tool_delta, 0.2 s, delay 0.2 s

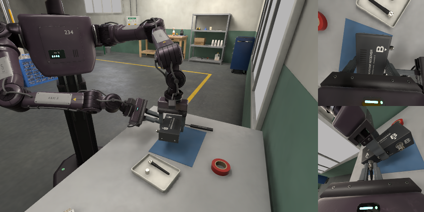R 6 371 625, 92 38 7, -18 58 -79, 14. L 57 374 568, 0 100 1, -97 -1 23, 75. Camera 457, 1 44 90, 100 -1 0

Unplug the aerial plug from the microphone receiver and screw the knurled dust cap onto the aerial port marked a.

R497495502452500408486 L500499499500501499490
